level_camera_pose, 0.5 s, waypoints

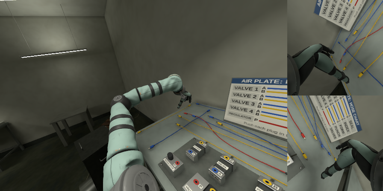R 428 278 94, 15 97 -19, 77 0 63, 61, tips 13 -11 103, 13 89 104, 5 37 62. L 205 281 571, -13 95 28, -90 0 -43, 61, tips 13 11 103, 13 -89 104, 5 -37 63. Base. Head 75 13. Camera 466, -6 28 96, 98 22 0
R607569274515597481577500563061t500500500i500500500m500500500 L551570393487595528410500457061t500500500i500500500m500500500 B500500500 E500500

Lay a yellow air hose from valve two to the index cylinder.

R608569271515597482577500563061 L552569391487595529410500457061 B496527519
